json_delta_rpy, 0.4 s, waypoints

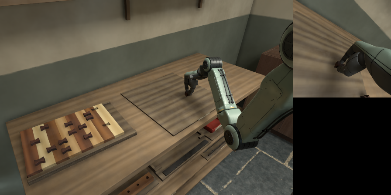R 530 -300 64, 5 -2 -100, 86 -51 5, 1, tips 20 41 149, 22 70 150, 8 53 83, -13 49 74. Base. Camera 89 557 649, 56 -61 -56, -74 -67 0

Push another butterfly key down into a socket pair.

{"arm": {"position": {"x": 48.6, "y": 70.7, "z": 29.8}, "rotation": {"roll": -0.1, "pitch": 0.4, "yaw": 2.3}, "grip": 0.00, "thumb": {"thumb_x": 0.8, "thumb_y": 5.7, "thumb_z": -1.3}, "index": {"index_x": 0.6, "index_y": -5.7, "index_z": -1.6}, "middle": {"middle_x": 0.0, "middle_y": 0.0, "middle_z": -4.0}, "ring": {"ring_x": 0.0, "ring_y": 1.0, "ring_z": -3.0}}, "base": {"forward": -0.1, "left": 0.0, "turn_left": 0.0}}
